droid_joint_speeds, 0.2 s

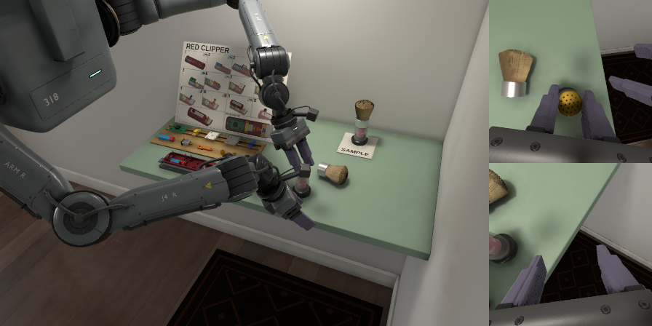R joints 51 4 -62 66 -45 -41 -112, 606 108 49, 43 38 -82, 66 -75 -1, 70. L joints 96 48 -121 105 -39 -19 -58, 567 230 101, 46 -15 -87, -31 -95 0, 32. Torso joints 547. Camera 802 -512 732, -39 68 -62, 90 44 -8

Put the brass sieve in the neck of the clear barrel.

[0.00, 0.00, 0.00, 0.00, 0.00, 0.00, 0.00, 0.25, -0.04, -0.01, -0.01, -0.03, 0.05, -0.02, -0.03, 0.69, 0.000]
